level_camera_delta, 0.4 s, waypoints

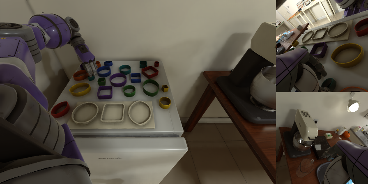R 408 -25 0, 0 100 0, 76 0 65, 96, tips 15 -12 123, 21 106 124, 4 106 125, -13 107 122. L -257 358 507, 0 100 0, -71 0 70, 26, tips 15 -26 125, 23 -67 125, 6 -68 125, -10 -40 66. Base. Head 50 45. Camera 401, 0 70 71, 100 0 0

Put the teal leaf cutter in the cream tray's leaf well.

R500500500 L500523500500505500489t500496500i500505500m500509500r500500500 B500500500 E499500
